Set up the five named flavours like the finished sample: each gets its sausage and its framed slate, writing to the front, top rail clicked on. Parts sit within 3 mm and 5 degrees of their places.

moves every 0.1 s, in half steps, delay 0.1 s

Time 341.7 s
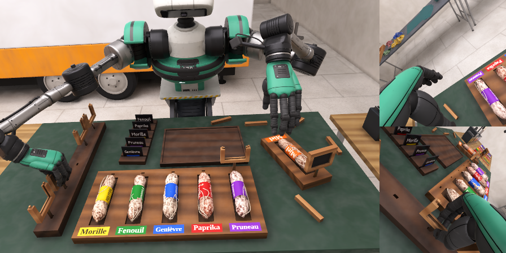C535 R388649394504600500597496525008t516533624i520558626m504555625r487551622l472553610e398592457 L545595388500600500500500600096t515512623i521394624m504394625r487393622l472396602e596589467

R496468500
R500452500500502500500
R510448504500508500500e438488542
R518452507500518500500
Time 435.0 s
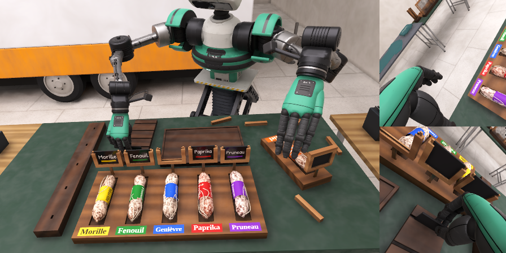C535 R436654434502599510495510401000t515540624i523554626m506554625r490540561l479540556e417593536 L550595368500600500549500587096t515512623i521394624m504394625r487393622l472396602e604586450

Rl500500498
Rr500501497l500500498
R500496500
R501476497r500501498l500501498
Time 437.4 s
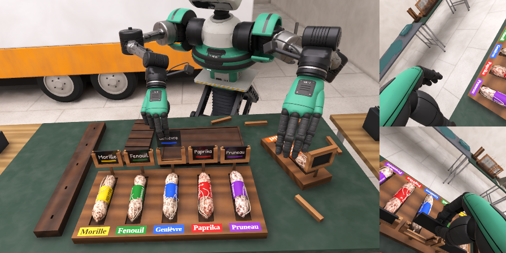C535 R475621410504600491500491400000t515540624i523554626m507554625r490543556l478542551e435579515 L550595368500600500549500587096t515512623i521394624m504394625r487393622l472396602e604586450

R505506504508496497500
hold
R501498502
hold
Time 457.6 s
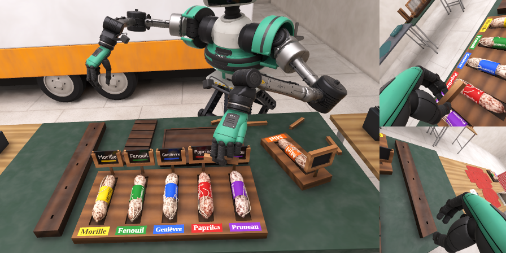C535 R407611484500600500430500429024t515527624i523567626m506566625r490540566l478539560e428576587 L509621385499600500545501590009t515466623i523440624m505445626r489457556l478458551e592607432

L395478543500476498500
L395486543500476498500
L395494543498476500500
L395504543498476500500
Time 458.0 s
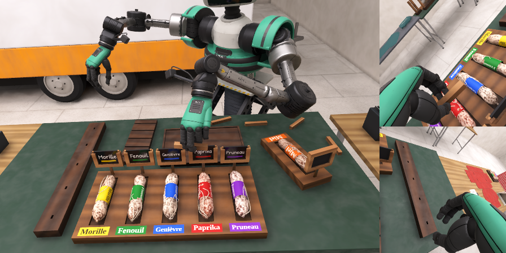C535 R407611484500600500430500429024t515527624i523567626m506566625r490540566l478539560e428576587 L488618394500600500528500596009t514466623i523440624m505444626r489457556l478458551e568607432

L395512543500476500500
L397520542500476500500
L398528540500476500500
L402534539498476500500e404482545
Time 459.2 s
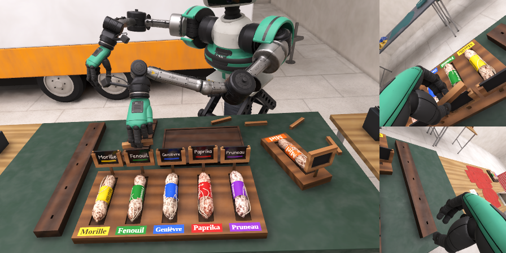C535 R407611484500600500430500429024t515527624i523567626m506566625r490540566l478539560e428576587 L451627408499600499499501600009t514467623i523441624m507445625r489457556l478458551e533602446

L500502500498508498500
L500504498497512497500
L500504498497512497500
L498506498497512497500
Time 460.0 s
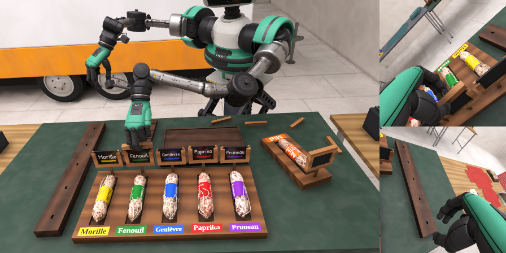C535 R407611485500600500430500429024t515527624i523567626m506566625r490540566l478539560e428576587 L451629408502600495513504599009t514467623i523441624m507445625r489457556l478458551e535604445

L500500500
hold
hold
L500506498501500504500
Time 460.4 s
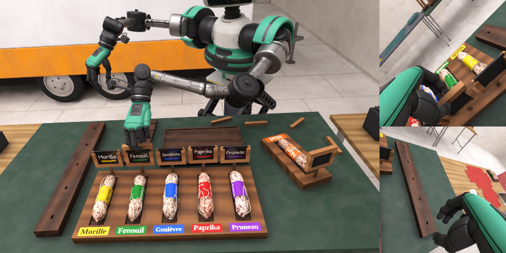C535 R407611485500600500430500429024t515527624i523567626m506566625r490540566l478539560e428576587 L451630408504600494517505598009t514467623i523441624m507445625r489457556l478458551e535604445

L500510498
L500514500t500482494
L500512502
hold
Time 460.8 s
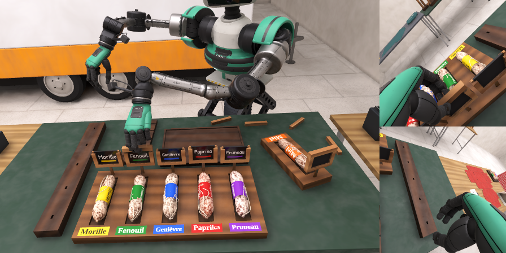C535 R407611484500600500430500429024t515527624i523567626m506566625r490540566l478539560e428576587 L450632408502600495517505598009t514467623i523441624m507445625r489457556l478458551e536605445

L500502500
hold
hold
L500500502498500502500t501477491i499506497m498516491
L500500502498502502500t504464483i498513495m498522487r500500501
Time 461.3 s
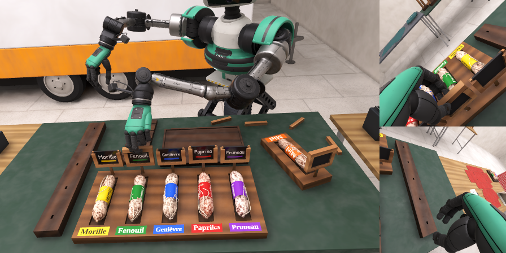C535 R407611485500600500430500429024t515527624i523567626m506566625r490540566l478539560e428576587 L450632408501600494517505598009t515467624i523441623m508445625r489457556l478458551e536606445

L500502502t504462480i498513494m496522486
L498502502500504500500t503460480i498513495m495523486
L498508500m497525485r500500499
L500516500i499514494
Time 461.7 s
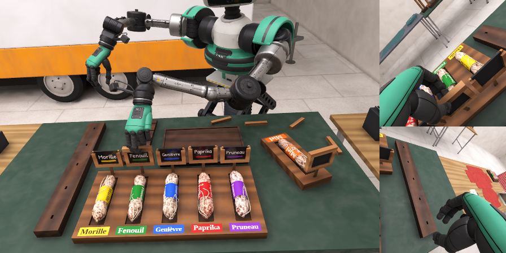C535 R407611485500600500430500429024t515527624i523567626m506566625r490540566l478539560e428576587 L450632408500600494519506598008t515466624i522441623m507445625r490457556l478458551e537606445

L502522500
L502528500
L500528498
L500526498t506460478i498516494m498523487
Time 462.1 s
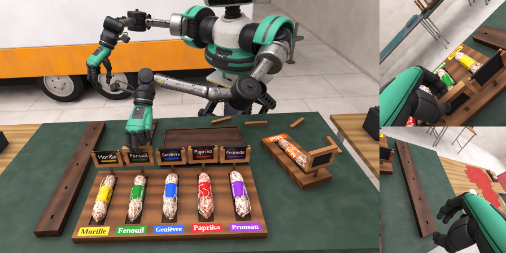C535 R407611485500600500430500429024t515527624i523567626m506566625r490540566l478539560e428576587 L450633408500600493519507598007t515466624i523442623m506445625r490457556l478458551e537607445

L500516498
L500508498
L500500498
L500492500
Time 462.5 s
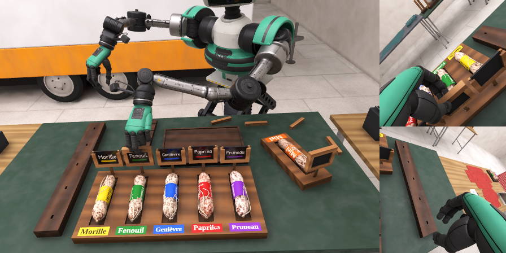C535 R407611485500600500430500429024t515527624i523567626m506566625r490540566l478539560e428576587 L450633408500600494519506598007t516465623i523441624m506444626r490457556l478458551e537607445

hold
L500492502
hold
hold
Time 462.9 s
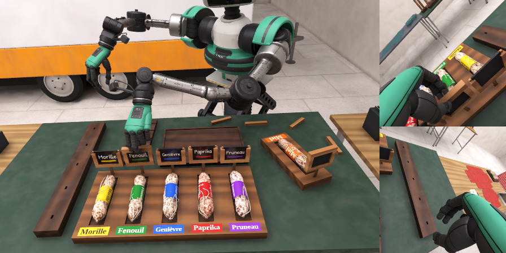C535 R407611484500600500430500429024t515527624i523567626m506566625r490540566l478539560e428576587 L450632408501600494519506598007t517465624i523441624m506445626r490457556l478458551e537606445

hold
hold
L502502500496500501500
L502504502492500502500
L505506503490500502500t504461478i498517492
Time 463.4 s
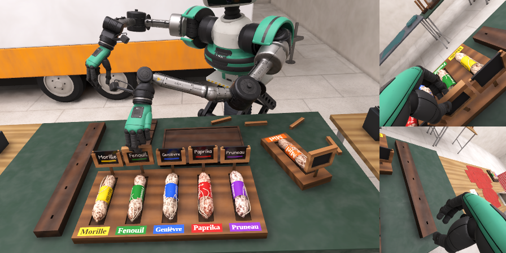C535 R407611485500600500430500429024t515527624i523567626m506566625r490540566l478539560e428576587 L450632408500600491519508598007t517465624i523441624m506444626r490457556l478458551e538607444

L505504503491502504500t502470486i498513495m499518490e514504491
Lt500489496i499504498m500507497
L502502500498500500500t500501500i499499500m501500500
Li500499500m501499500
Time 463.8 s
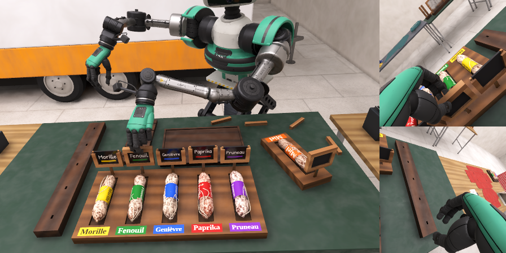C535 R407611485500600500430500429024t515527624i523567626m506566625r490540566l478539560e428576587 L451633408498599487519513597010t516467624i523440624m506444627r490457556l478458551e540607443

Lt500501500i500498500m500498499
Lt500501500i500498500m500498499
Lt500504500i500495500m500494499r500501501l500501501
Lt499505500i501495500m500492499r500501502
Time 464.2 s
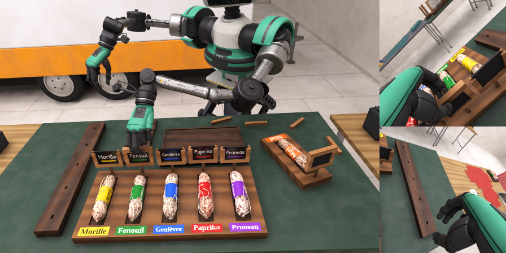C535 R407611485500600500430500429024t515527624i523567626m506566625r490540566l478539560e428576587 L451633408499599487519513597016t516469624i523437624m506440626r490457556l478459551e539608443

Lt499503501i501497501m500494500r500502506l501502505
Lt499500501i501500501m500498500r500501504l501501504
Li500502501r500501507
Li500502500l500500502
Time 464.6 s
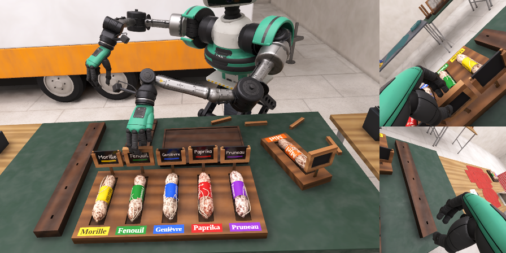C535 R407611485500600500430500429024t515527624i523567626m506566625r490540566l478539560e428576587 L451633408499599487519513597022t515472625i524434625m506435626r490459562l478460555e539608443

Lr500501503
Lr500500502l500500502
Lr500500501
Ll501500502
L502492500t500501500i500499500
L502478500
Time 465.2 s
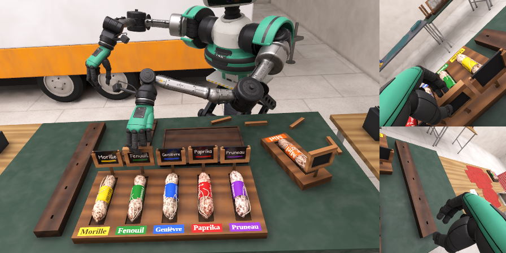C535 R407611485500600500430500429024t515527624i523567626m506566625r490540566l478539560e428576587 L451633408499599487519513597021t515471625i524436625m506435626r490460566l479461558e539607443

L500464500
L500454500
L500452500
L500452502
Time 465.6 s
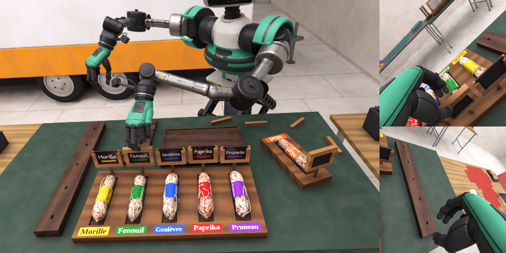C535 R407611485500600500430500429024t515527624i523567626m506566625r490540566l478539560e428576587 L451626408498599487519513597022t515472625i524435625m506435626r490460566l479460559e538604443

L500464502
L500480500
hold
hold
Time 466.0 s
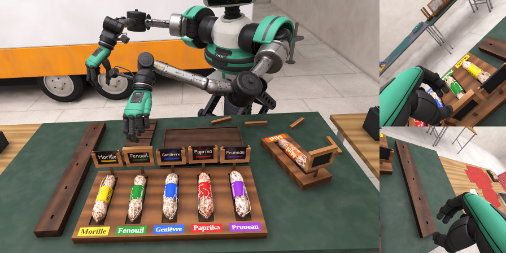C535 R407611485500600500430500429024t515527624i523567626m506566625r490540566l478539560e428576587 L451620408499599487519513597022t515472625i524435625m506435626r490460566l479460559e537602443

hold
B500499502
B499496508
B498492518
B498487529
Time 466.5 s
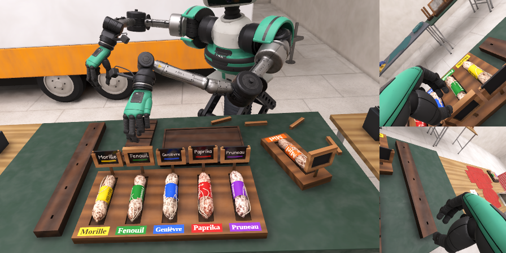C535 R407611483500600500431500428024t515527624i523567626m506566625r490540566l478539560e426576586 L452620407499599487518513598022t515472625i524435625m506435626r490460566l479460559e539602444

B497483539
L500500502 B497478547
B496475556
B496471563
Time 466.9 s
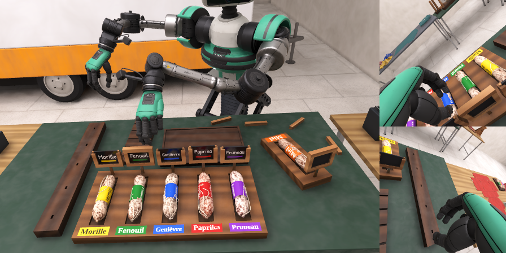C535 R411611474500600500439500421024t515527624i523567626m506566625r490540566l478539560e418576577 L464620403500599487507513599022t515472625i524435625m506435626r490460566l479460559e547602450

B495468571
B495465576
B495463581
B495462584
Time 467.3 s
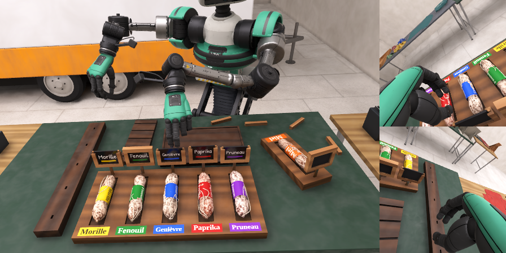C535 R420611458500600500456500410024t515527624i523567626m506566625r490540566l478539560e406576560 L487620400503599487487513598022t515472625i524435625m506435626r490460566l479460559e559602463

B495461587
B496460588
B496460588
B495461587
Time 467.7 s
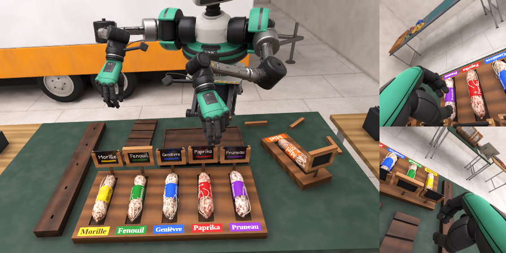C535 R436611442500600500479500402024t515527624i523567626m506566625r490540566l478539560e397576537 L514620402506599488464513592022t515472625i524435625m506435626r490460566l479460559e569602480

B495462584
B495464580
B496466576
B495469570
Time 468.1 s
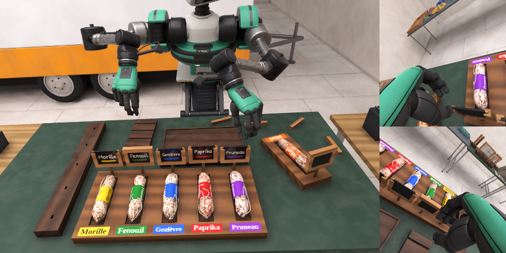C535 R453611431500600500502500400024t515527624i523567626m506566625r490540566l478539560e394576515 L539620409508599490443513581022t515472625i524435625m506435626r490460566l479460559e575602498

B496471563
B496475555
B497479547
B497483537
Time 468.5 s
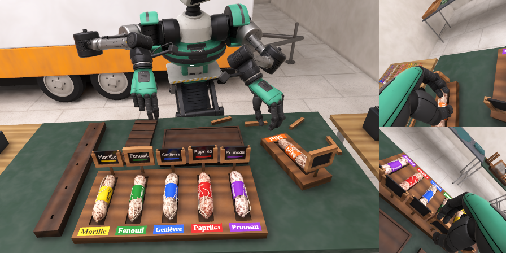C535 R468611425500600500519500402024t515527624i523567626m506566625r490540566l478539560e395576499 L556620418510599492430513570022t515472625i524435625m506435626r490460566l479460559e576602511

B498487528
B498492518
hold
hold
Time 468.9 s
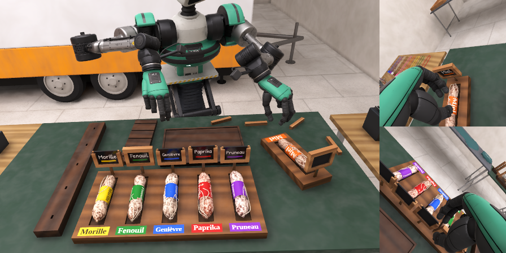C535 R474611423500600500526500404024t515527624i523567626m506566625r490540566l478539560e396576493 L562620423510599492425513565022t515472625i524435625m506435626r490460566l479460559e576602516

hold
hold
hold
hold
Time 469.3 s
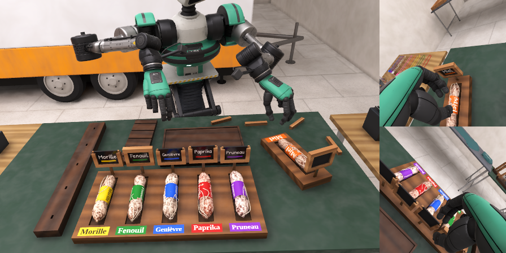C535 R474611423500600500526500404024t515527624i523567626m506566625r490540566l478539560e396576493 L562620423510599492425513565022t515472625i524435625m506435626r490460566l479460559e576602515

hold
hold
E498500
E482505
E453514
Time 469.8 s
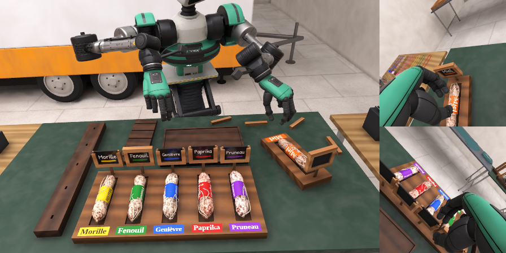C535 R474611423500600500526500404024t515527624i523567626m506566625r490540566l478539560e396576493 L562620423510599492425513565022t515472625i524435625m506435626r490460566l479460559e576602515

E418524
E388533
E373537
E376536
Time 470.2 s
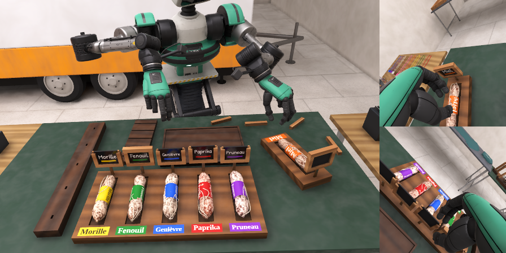C535 R474611423500600500526500404024t515527624i523567626m506566625r490540566l478539560e396576493 L562620423510599492425513565022t515472625i524435625m506435626r490460566l479460559e576602515

E397530
E433519
hold
hold
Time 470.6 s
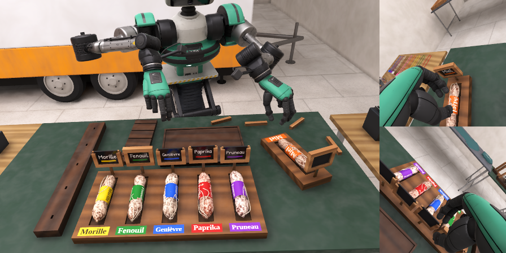C535 R474611423500600500526500404024t515527624i523567626m506566625r490540566l478539560e396576493 L562620423510599492425513565022t515472625i524435625m506435626r490460566l479460559e576602515

hold
hold
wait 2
R482500505 L515510519t500501500i500499500m500498500
R461500512 L530520538502502502500t500506500i500494500m500494500
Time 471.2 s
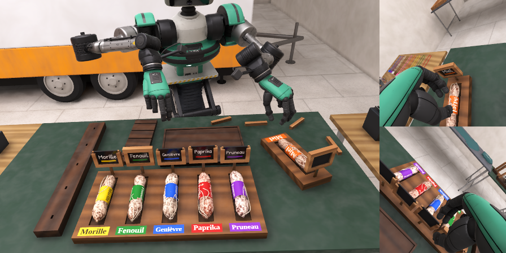C535 R474611423500600500526500404024t515527624i523567626m506566625r490540566l478539560e395576494 L562620423510599492425513565023t515472625i524435625m506435626r490460566l479460559e577603516

R437498518 L546534561502504504500
R423496521 L556538574504506504500
R412498523 L563544580504506504500
R414498523 L563544580504506504500
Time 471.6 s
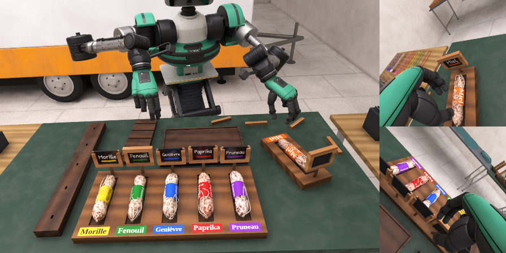C535 R461611426500600499526499404024t515527624i523567626m506566625r490540566l478539560e385578503 L572627436508599493427510568034t515478625i524429625m506429626r490460566l479460559e590611528

R429500520502500500500 L561546580504506504500e569524586
R447500515 L561546580506506504500
R471500508 L563546580506506504500
L563546580504504504500
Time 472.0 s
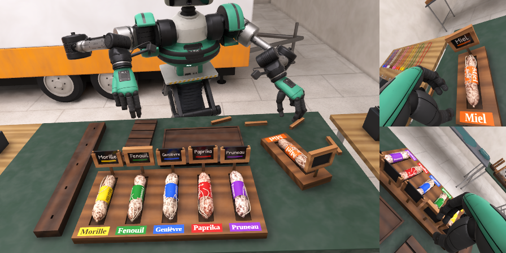C535 R448611430500600500526500403024t515527624i523567626m506566625r490540566l478539560e379580511 L584636452505600495430507571034t515478625i524429625m506429626r490460566l479460559e603615546

L563544580504504504500
L563544580504506504500
L563544580504506504500e544464605
L559544578504506504500e538450601
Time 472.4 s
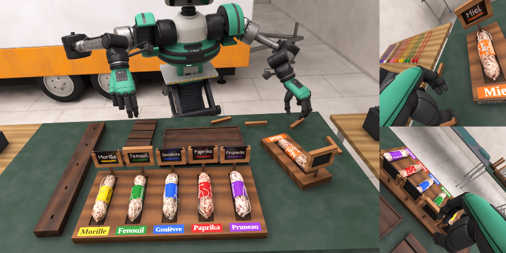C535 R447611430500600500526500403024t515527624i523567626m506566625r490540566l478539560e379580511 L596645468502600497433503574034t515478625i524429625m506429626r490460566l479460559e613612568

L552538565504504502500e529446584
L541528551504504502500
L522516529
hold
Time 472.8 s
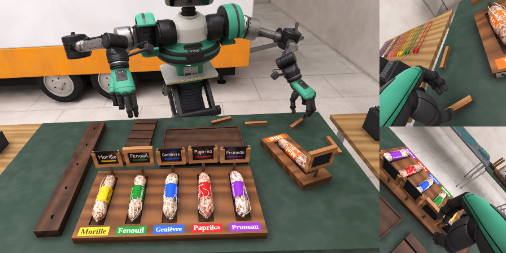C535 R447611430500600500526500403024t515527624i523567626m506566625r490540566l478539560e379580511 L606652481500600500435500576034t515478625i524429625m506429626r490460566l479460559e617603581

hold
hold
hold
hold
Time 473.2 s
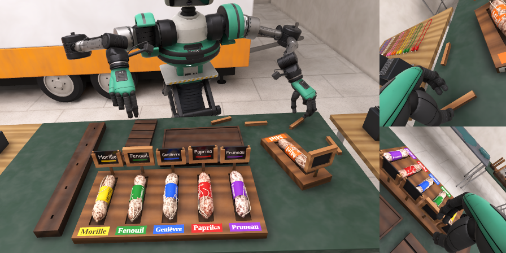C535 R447611430500600500526500403024t515527624i523567626m506566625r490540566l478539560e379580511 L606652481500600500435500576034t515478625i524429625m506429626r490460566l479460559e617603581

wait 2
L500516502t500495500i500505500m500505500
L498532502500502500500
L498544502t500495499i500501500m500501499
L500540500t501489497i500503499m500504498r500500498l500500499
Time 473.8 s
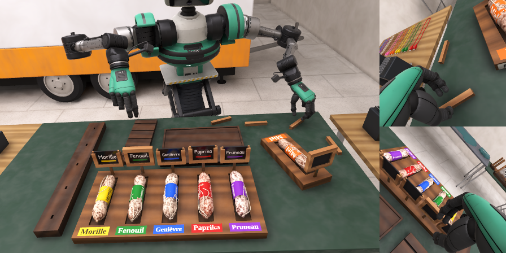C535 R447611430500600500526500403024t515527624i523567626m506566625r490540566l478539560e379580511 L606657481500600500436500577025t515473625i524433625m506433625r490460566l479460559e617604581

L500536500t500499500i500501500m500501500r500501500l500500501
L500528500r500500501
R500498502 L500516500t499505501r500500501
L500506502
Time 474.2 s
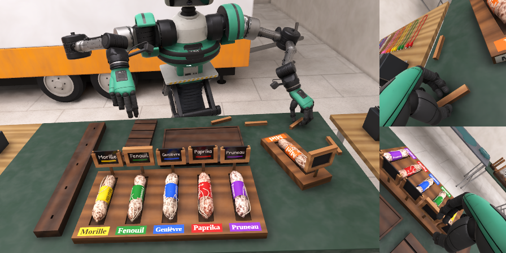C535 R447611430500600500526500403024t515527624i523567626m506566625r490540566l478539560e379580511 L606663481500600500436500577023t515472624i524434625m506434625r490460566l479461560e616606581

hold
R500500500 Lt500497500i500503500m500503500
L500500500t500495500i500505500m500505500
Lt500495500i500505500m500505500
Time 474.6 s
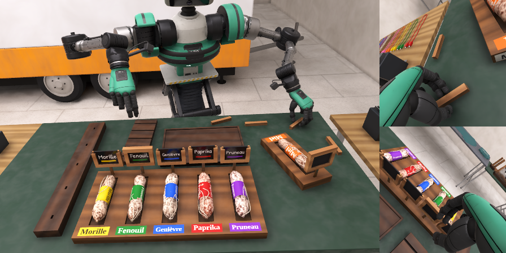C535 R447611430500600500526500403024t515527624i523567626m506566625r490540566l478539560e379580511 L606664481500600500436500576019t515470624i524436625m506436625r490460566l479461560e616606581

Lt500496500i500505500m500505500
Lt500496500i500505500m500505500
Lt500496500i500505500m500505500
Lt500497499i500502499m500502499
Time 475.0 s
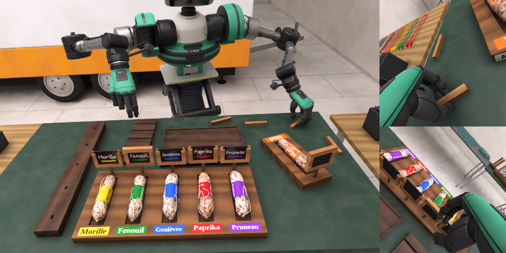C535 R447611430500600500526500403024t515527624i523567626m506566625r490540566l478539560e379580511 L606664481500600500436500576011t515467625i524441626m506441626r490460566l479461560e616606581

L500500500t501488496i499505498m500505497r500500498l500500498
Lt502479492i498509496m499508495r500500497
Lt502477491i498510496m499510495r500500497l501500497
Li498511496m499511495r500500497
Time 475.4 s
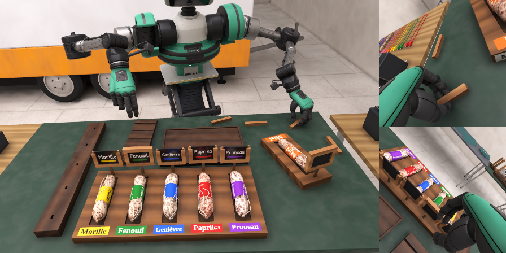C535 R447611430500600500526500403024t515527624i523567626m506566625r490540566l478539560e379580511 L606664481500600500436500576009t515465624i524442625m506442625r490460564l479460558e616606581

Lr500500497l501499498
Lr500500497l501500498
Lr500500497l500500498
hold
Lr500499497l500500498
